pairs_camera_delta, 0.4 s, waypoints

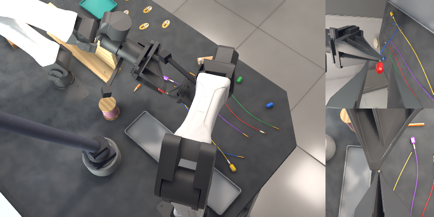R 22 -38 1059, -38 18 91, 47 -81 36, 2. L -6 -51 1064, 85 51 7, -19 18 96, 36. Camera 1073, -9 -45 -89

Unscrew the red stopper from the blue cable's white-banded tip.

R: position x=+0 y=+0 z=+0 grip=-2 | L: position x=-1 y=+1 z=+1 rotation rx=+43.5 ry=+26.5 rz=+4.1
